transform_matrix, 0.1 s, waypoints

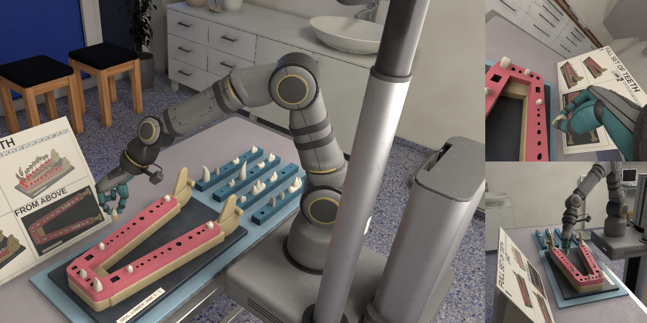R 441 265 957, 0 -2 -100, 60 80 -1, 2, tips 13 29 105, 13 50 106, 5 37 55. Base. Camera -247 708 1608, 51 -67 -54, -77 -64 7
matrix: -0.801 0.599 0.004 0.441 0.599 0.801 -0.020 0.265 -0.015 -0.013 -1.000 0.957; gripper: 0.002; thumb: 0.013 0.029 0.105; index: 0.013 0.050 0.106; middle: 0.005 0.037 0.055
base: 0.000 0.000 0.000

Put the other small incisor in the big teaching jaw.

matrix: -0.998 0.062 -0.002 0.376 0.062 0.998 -0.005 0.379 0.001 -0.005 -1.000 0.942; gripper: 0.001; thumb: 0.014 0.037 0.103; index: 0.014 0.042 0.103
base: 0.001 0.000 0.000
